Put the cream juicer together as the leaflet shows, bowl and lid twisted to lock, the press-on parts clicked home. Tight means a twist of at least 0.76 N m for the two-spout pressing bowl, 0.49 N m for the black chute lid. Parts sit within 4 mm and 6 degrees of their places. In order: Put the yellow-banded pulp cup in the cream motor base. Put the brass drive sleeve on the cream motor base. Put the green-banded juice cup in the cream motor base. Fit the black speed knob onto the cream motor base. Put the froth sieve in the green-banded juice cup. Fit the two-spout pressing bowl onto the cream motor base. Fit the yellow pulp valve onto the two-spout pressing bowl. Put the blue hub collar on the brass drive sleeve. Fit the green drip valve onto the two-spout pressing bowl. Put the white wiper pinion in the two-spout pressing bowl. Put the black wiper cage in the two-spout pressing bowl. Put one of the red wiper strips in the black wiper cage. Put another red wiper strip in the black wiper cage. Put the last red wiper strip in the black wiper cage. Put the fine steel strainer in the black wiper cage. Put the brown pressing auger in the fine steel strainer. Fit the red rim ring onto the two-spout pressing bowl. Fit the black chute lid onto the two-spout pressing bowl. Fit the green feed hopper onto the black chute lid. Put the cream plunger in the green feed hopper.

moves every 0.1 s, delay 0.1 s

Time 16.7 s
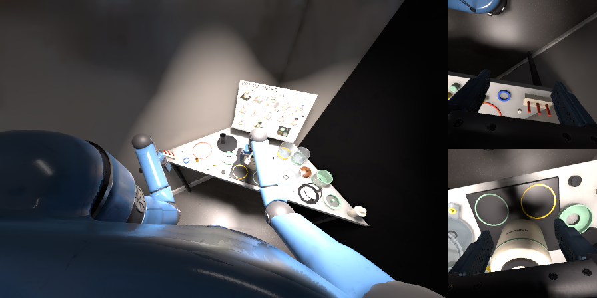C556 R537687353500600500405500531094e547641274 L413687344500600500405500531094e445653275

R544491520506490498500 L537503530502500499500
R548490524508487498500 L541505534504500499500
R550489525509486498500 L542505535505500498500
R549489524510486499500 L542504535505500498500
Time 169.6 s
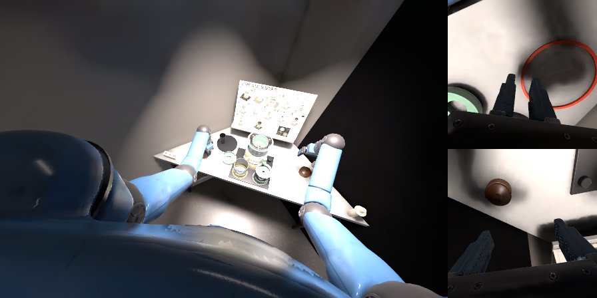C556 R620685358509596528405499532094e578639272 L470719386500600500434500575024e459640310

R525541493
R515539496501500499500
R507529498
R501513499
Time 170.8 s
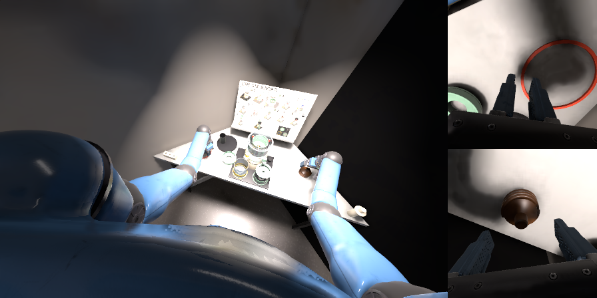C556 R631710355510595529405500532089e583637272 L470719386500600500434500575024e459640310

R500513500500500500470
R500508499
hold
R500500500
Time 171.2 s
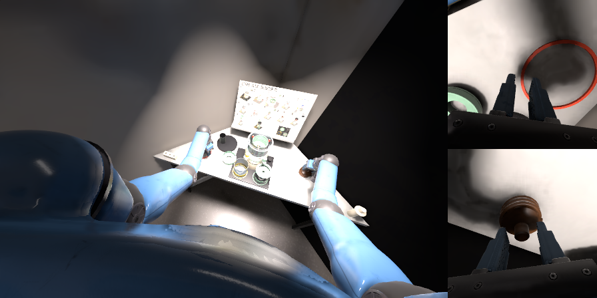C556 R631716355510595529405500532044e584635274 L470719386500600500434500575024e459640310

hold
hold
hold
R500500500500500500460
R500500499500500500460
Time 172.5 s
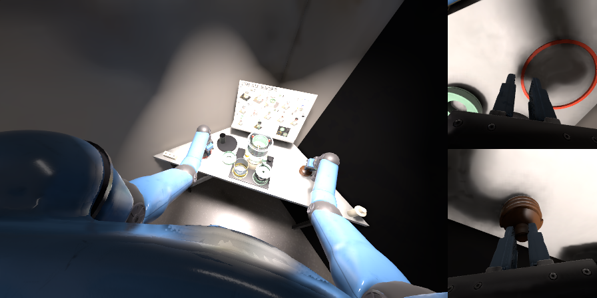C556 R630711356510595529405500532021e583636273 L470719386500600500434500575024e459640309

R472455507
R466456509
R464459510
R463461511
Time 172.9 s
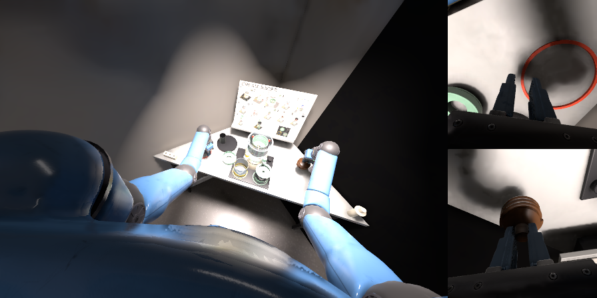C556 R618691359510595529405500532021e577640271 L470719386500600500434500575024e459640310

R463461511
R462462511
R461462511
R461461511
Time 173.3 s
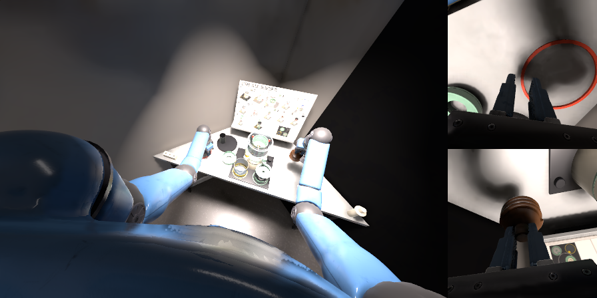C556 R601674363510595529405500532021e571640273 L470719386500600500434500575024e459640310

R461462511
R461462511
R461462511
R462461511
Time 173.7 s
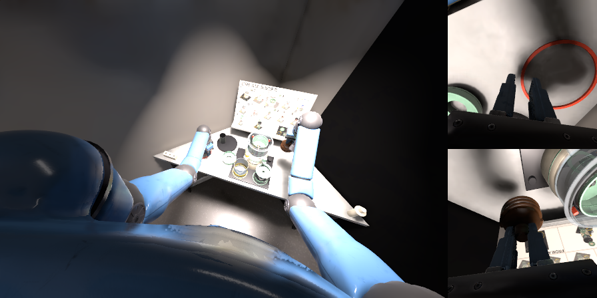C556 R584657368510595529405500532021e565637279 L470719386500600500434500575024e459640310

R462461510
R462461511503500500500
R463463511506500500500
R465474510505500500500
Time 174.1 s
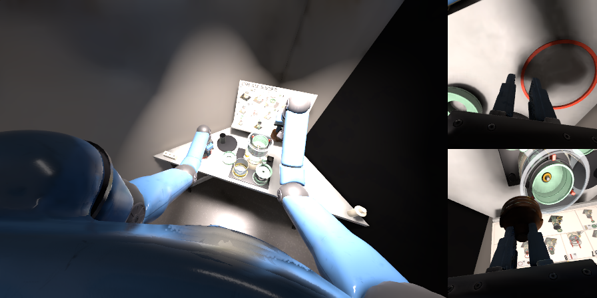C556 R567640373510594532405499532021e558631288 L470719386500600500434500575024e459640310

R468490508
R474513506497500501500
R480533504494500501500
R487545503496500500500
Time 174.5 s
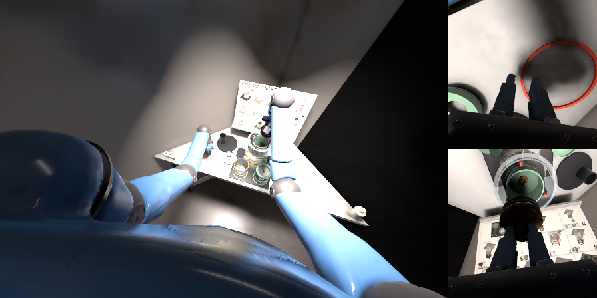C556 R554641377510594531405499532021e552628291 L470719386500600500434500575024e459640310

R492551501
R496550500
R498542499
R499524499
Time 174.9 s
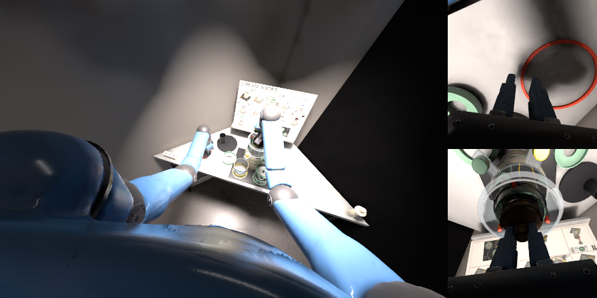C556 R550662377510595529405500532021e550633286 L470719386500600500434500575024e459640310

hold
hold
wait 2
R500500500
R500501500
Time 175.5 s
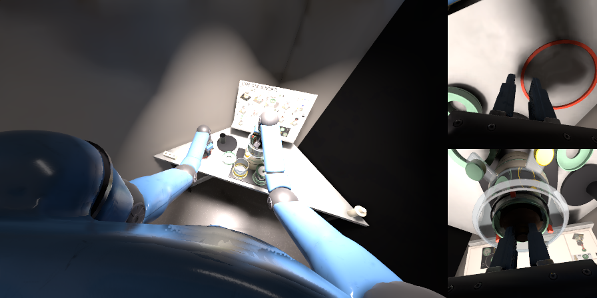C556 R550666377510595529405500532021e550634284 L470719386500600500434500575024e459640310

R500502499
R500504499
R500505500
R500505499
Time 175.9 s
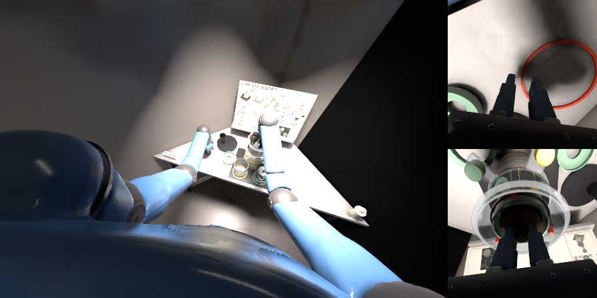C556 R550668377510595529405500532021e550635284 L470719386500600500434500575024e459640310

R500505499
R500505500
R500504500
hold
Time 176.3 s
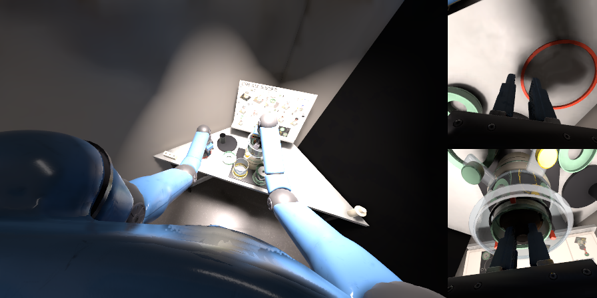C556 R550670377510595529405500532021e550635283 L470719386500600500434500575024e459640310

hold
R500507500 L500507501
R501513501 L499515501
R501520501 L499518501
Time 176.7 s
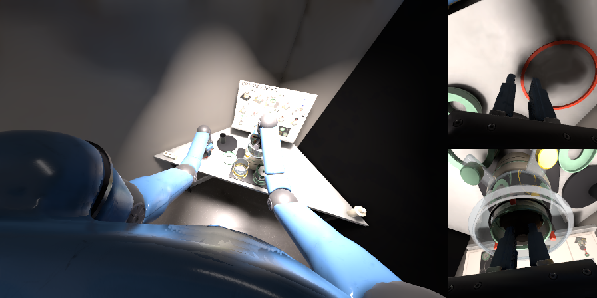C556 R550671378510595529405500532021e550635284 L470720387500600500434500575024e459639311

R501525501 L500517502
R501526502 L501515504
R501524501 L501513504
R501512500 L501509505
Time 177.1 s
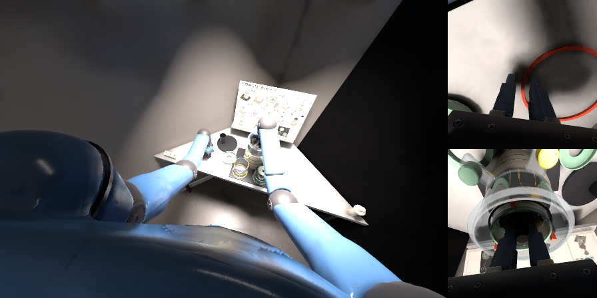C556 R551671380511594532405500532021e551636285 L470727388500600500434500575024e460637317

R500501499 L501505504
R500498499
hold
hold
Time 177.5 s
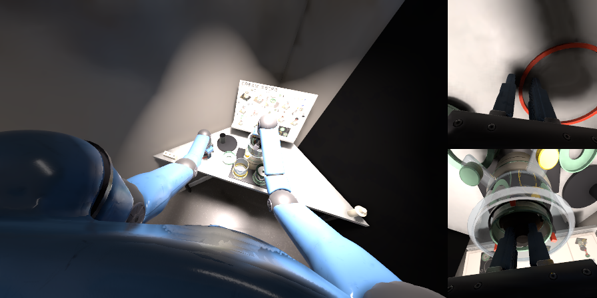C556 R550671376510595529405500532021e550635282 L470729386500600500434500575024e459636314

hold
hold
hold
R500498500500500500521 L500500499500500500476
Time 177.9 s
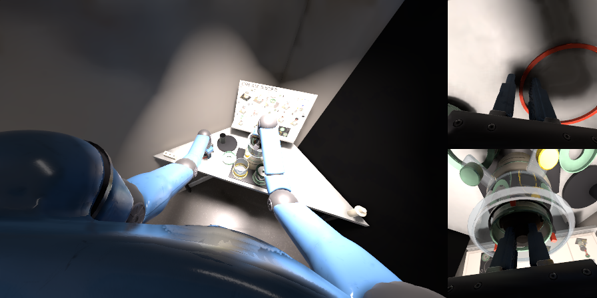C556 R550671377510595529405500532021e550635283 L470729387500600500434500575024e460636315

hold
hold
L500499500
hold
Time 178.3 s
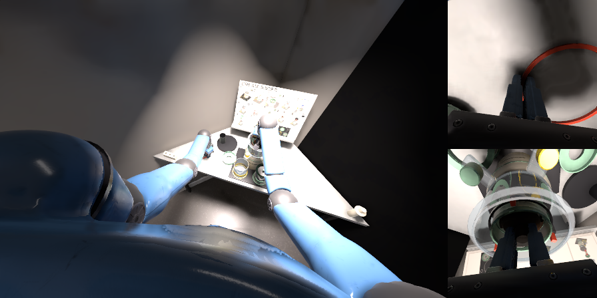C556 R550671377510595529405500532023e550635283 L470729386500600500434500575006e460636315

hold
R501491499
R501475498 L500499500
R505464495 L503489500
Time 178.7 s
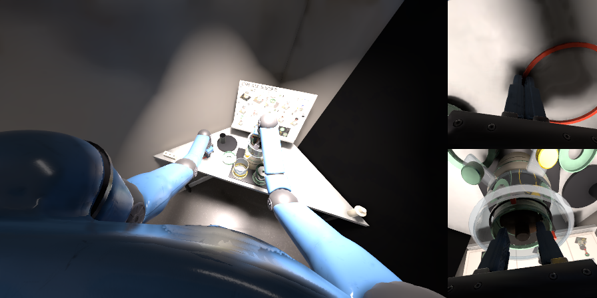C556 R550669377510595529405500532042e550635283 L470729387500600500434500575005e460636315

R511462490 L507474498
R518472484 L514463495
R524490478 L522457492
R530506474500500500500 L527455491
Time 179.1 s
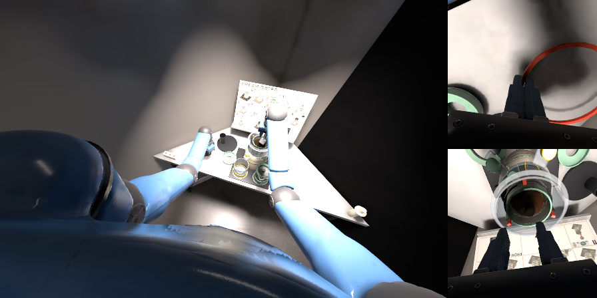C556 R555654373510595530405500532042e552634284 L473719386500600500434500575005e461640309

R535516472502500499500 L529456491
R538519472503500499500 L530457491
R540518473504500499500 L530457491499499500500
R541516473504500498500 L531457491499498499500
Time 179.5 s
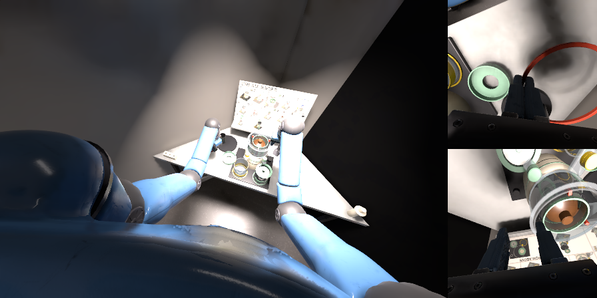C556 R570660361510594532405500532042e558642272 L485699382500600500434500575005e464642305

R541515473503500498500 L532458491499497499500
R541515473503500499500 L535460491500497499500
R542514473504500499500 L538463491501498498500
R542513474504500498500 L540465492503498496500
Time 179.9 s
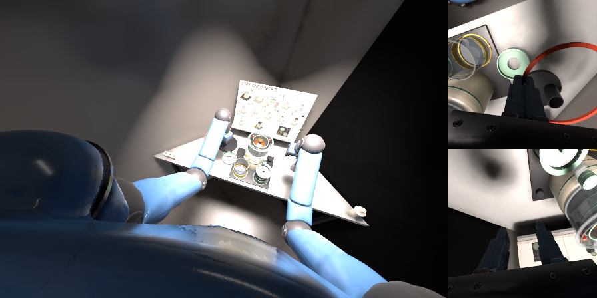C556 R588667349512592537405499532042e563648258 L500681378501600500431501572005e470640306

R542513474503500498500 L542468493506497495500
R542513474503501498500 L544472492506497494500
R542512474503501499500 L547475492504498495500
R542512473502500499500 L549479492501498496500
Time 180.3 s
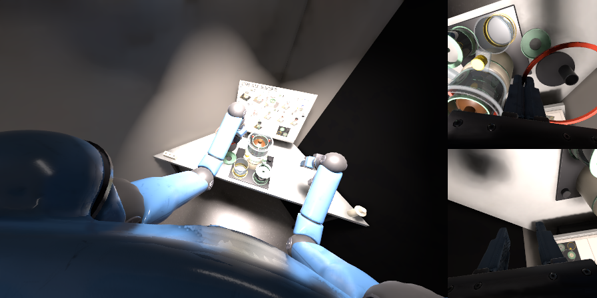C556 R607673338514589543405500532042e565651248 L519667375508599508428500569005e477638306

R543513473501500499500 L549482491498498497500
R543513473 L549485490496498499500
R542513474 L550488490494498502500
R542513473 L549493490493497504500
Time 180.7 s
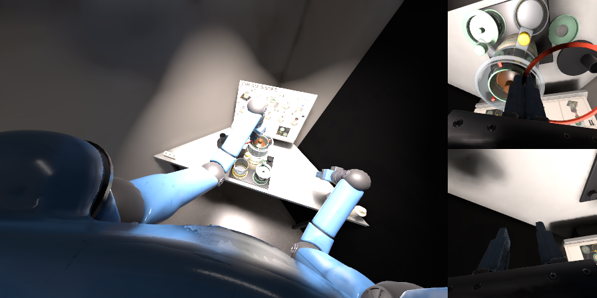C556 R627678326515588545405500532042e568652243 L541658371511599506426504567005e489631309

R542512473 L546500490493497504500
R542512473 L536510492495498503500
R542513473 L521520495497498501500
R542512473 L509520498499498499500
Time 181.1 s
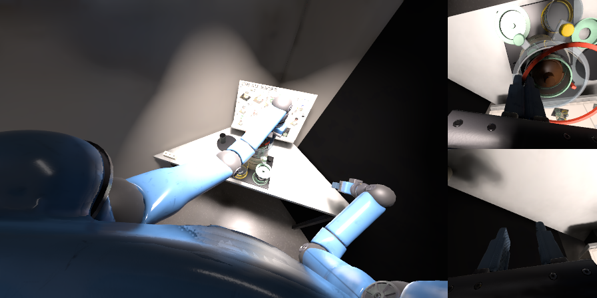C556 R645684314514588545405500532042e574651242 L560659367505600496423506563005e503618313

R541512473 L502510500
R541513473
R541513473
R538513475
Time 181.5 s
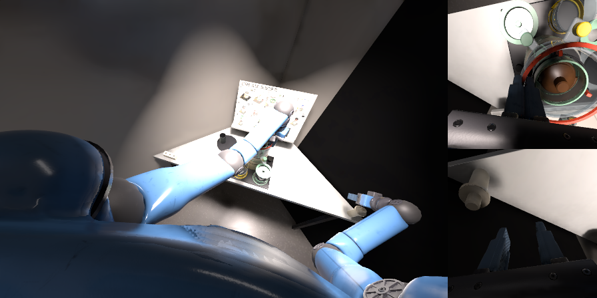C556 R665690302515588545405500532042e585648242 L563664366506600496422507562005e504617313

R534513479
R523510486
R509504493 L500500500
hold
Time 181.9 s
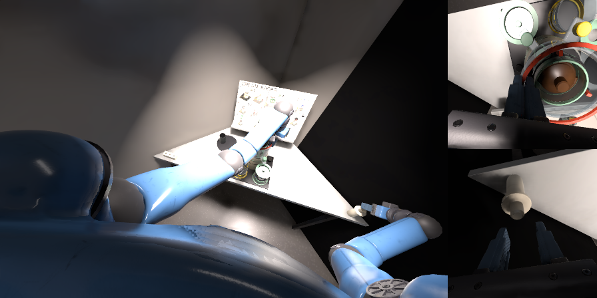C556 R679696293514588545405500532042e594644241 L563664366505600496422507562005e503617313

hold
hold
hold
hold
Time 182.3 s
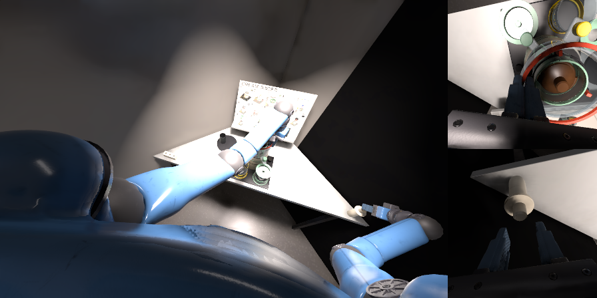C556 R679696293515588544405500532042e595644241 L563664366506600496422507562005e504617313

R501500501
hold
hold
hold
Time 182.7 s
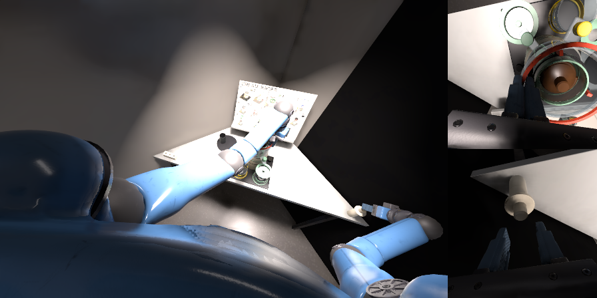C556 R679696293515588544405500532042e595643241 L563664366506600496422507562005e504617313

R500500500500500500504 L499500500
L500502500
L501504500
L502504499
L501504499501500501500
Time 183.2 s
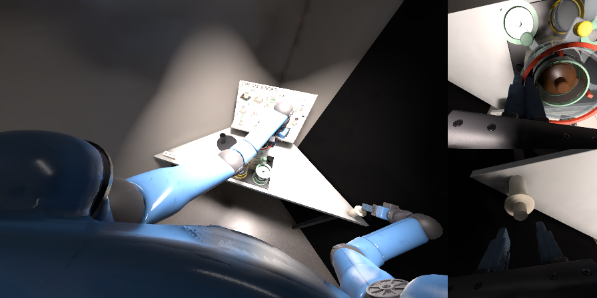C556 R679696293515588544405500532042e595643241 L563665366506600496422507562005e504617313

L500504499502500502500
L500505499502500502500
L500503500
L500501500500500501500
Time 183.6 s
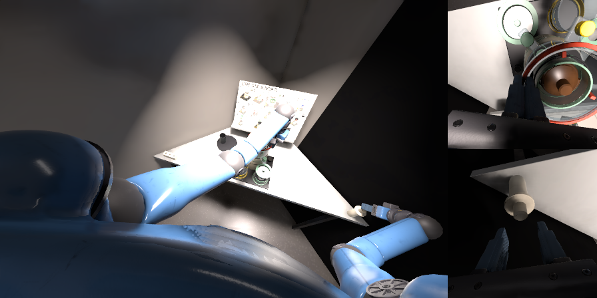C556 R679696293515588544405500532046e595643241 L564667366503600498422504562005e504617312

hold
hold
L500501500500500500510
L500501500500500500507
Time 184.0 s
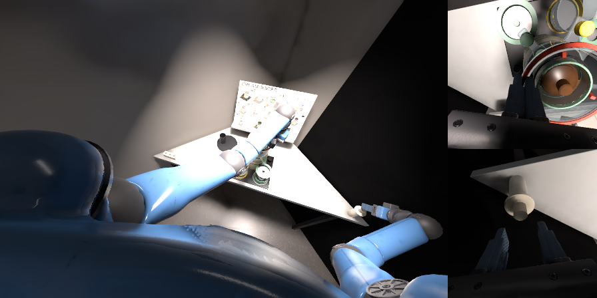C556 R679696293515588544405500532046e595643241 L564667366502600498422503562005e505617312

hold
hold
hold
hold
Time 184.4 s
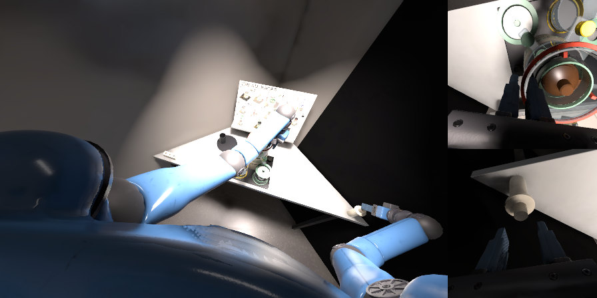C556 R679696293515588544405500532046e595643242 L564667366502600498422503562012e505617312

hold
hold
L496488503
L491477506
R499499500 L481477515501499499500
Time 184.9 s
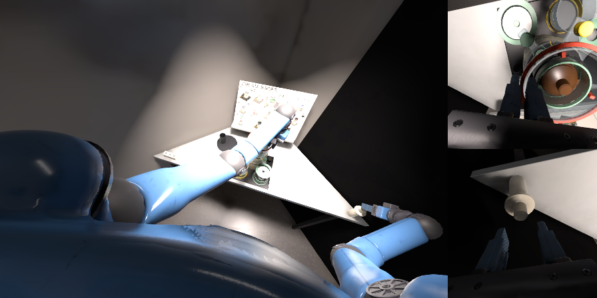C556 R679696293515588544405500532046e595643241 L563665367502600498422503562012e505617313

L469485523503498498500
L462493528505497497500
L459500531506497496500
L459505532507497496500
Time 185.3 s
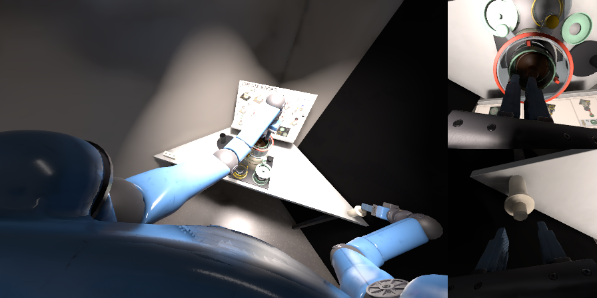C556 R679696293515588544405500532046e595643241 L551658376505600503420503560012e498620315

L460508532507496496500
L460512532507496496500
L461516531507496496500
L462519529507496496500
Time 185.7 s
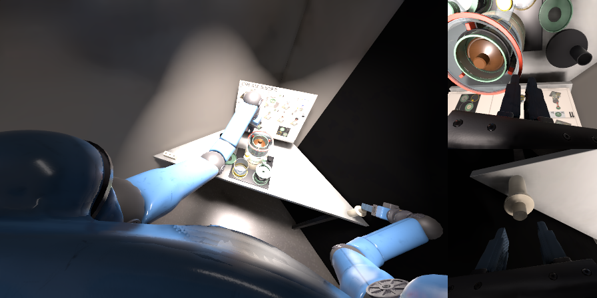C556 R679696293515588544405500532046e595643241 L533662390511598513417502556012e486627317

L463522529507496496500
L465526528508495496500
L466528528508495496500
L468530526508496497500
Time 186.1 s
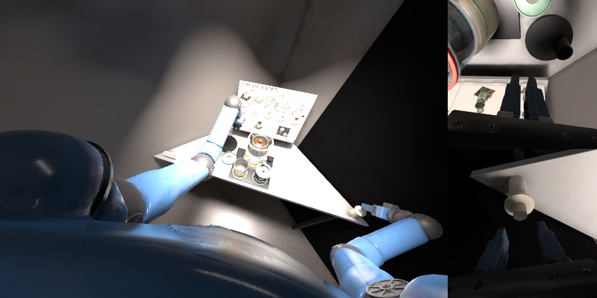C556 R679696293515588544405500532046e595643241 L516672403516595525414502550012e476632316

L470532525508496497500
L472537522508496497500
L475539520507496497500
L483539514505497498500
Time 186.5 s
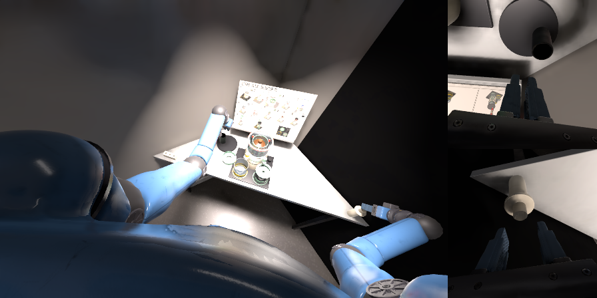C556 R679696293515588544405500532046e595643241 L503687414519591537411500545012e468634316

L491534508504498499500
L496520503
L500506500
hold
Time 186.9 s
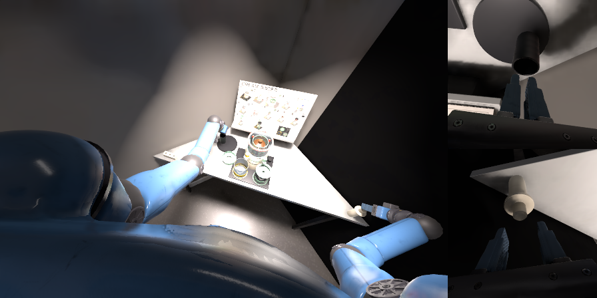C556 R679696293515588544405500532046e595643241 L497701418520588543409500542012e466633317

hold
L500501500501500499540
L500503501502500499540
L499504501502500499540
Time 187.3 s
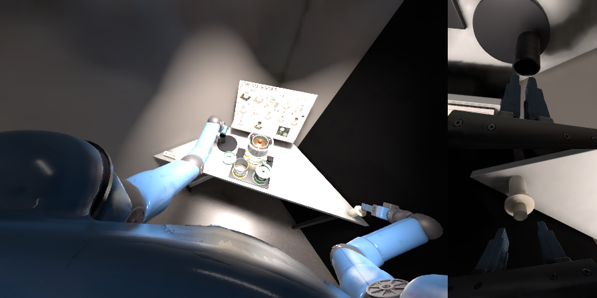C556 R679696293515588544405500532046e595643241 L497701419520588543409500542012e466633317

L500504501502499499540
L500504501502499499540
L500503501502500499527
L499503500502500499500
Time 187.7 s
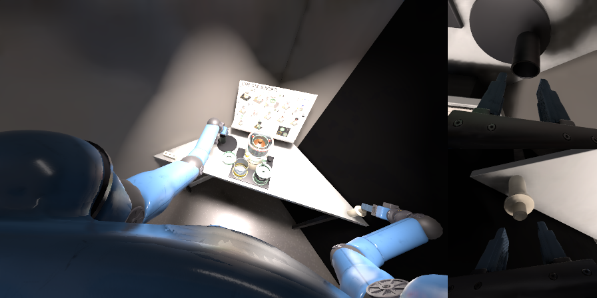C556 R679696293515588544405500532046e595643241 L497703419521586546409500541053e466634316

L500505500502499499500
L500513500502499499500
L500520499502500499500
L499519500502500499500
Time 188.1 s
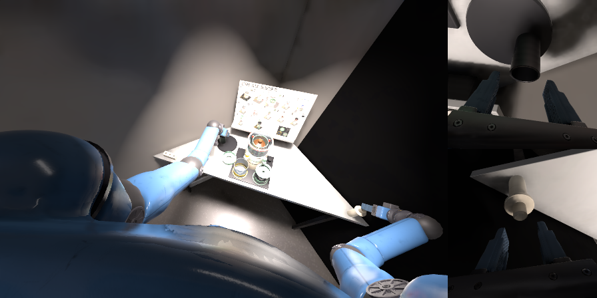C556 R679696293515588544405500532046e595643241 L497706419522584549409500541068e466634316

L499514500502499499500
L500507500
hold
hold
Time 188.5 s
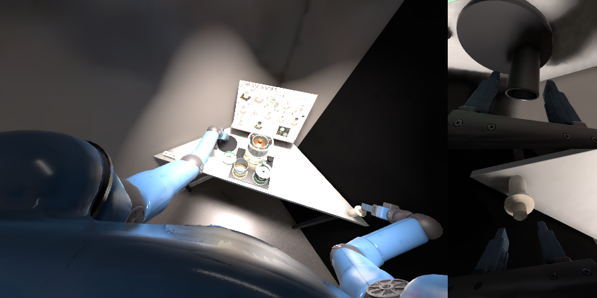C556 R679696293515588544405500532046e595643241 L497713419523583551408500540068e466633318

hold
L500500499500500500460
L500500500500500500460
L500500500500500500460
hold
